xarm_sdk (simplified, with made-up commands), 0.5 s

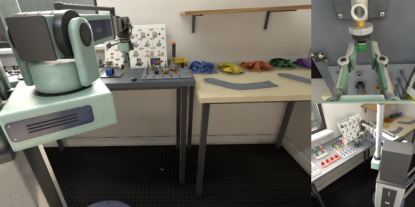R 383 476 907, 0 0 -100, 48 88 0, 23. Base. Camera 68 -543 1161, 39 81 -44, 89 -45 -5
arm.set_servo_cartesian([382.9, 475.6, 907.0, 179.9, 0.1, 151.2])
arm.set_gripper_position(202)
base.move(0.0, 0.0, 0.0)

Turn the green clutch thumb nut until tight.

arm.set_servo_cartesian([381.9, 473.9, 892.0, 179.8, 0.1, 151.2])
